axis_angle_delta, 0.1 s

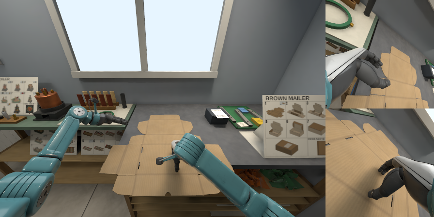R 537 -59 817, 1 0 -100, 100 1 1, 69, tips 15 4 125, 21 89 126, 4 89 125. L 719 213 895, 0 -95 -30, -81 -18 57, 50, tips 15 -12 125, 21 -76 125, 4 -78 125. Base. Head 0 29. Camera 216 0 1259, 88 0 -48, 0 -100 0

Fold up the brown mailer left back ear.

right position: -0.1 0.3 -0.5; rotation: 0.00 -1.00 0.00 2.5; gripper: 7.0; thumb: 0.0 0.0 0.0; index: 0.0 0.1 0.0; middle: 0.0 0.1 0.0
left position: 2.0 -0.5 0.5; rotation: -0.81 0.47 0.34 16.0; gripper: 4.1; thumb: 0.0 -1.1 -0.1; index: 0.0 0.3 -0.1; middle: 0.0 0.2 -0.1
base: 0.0 0.0 0.0
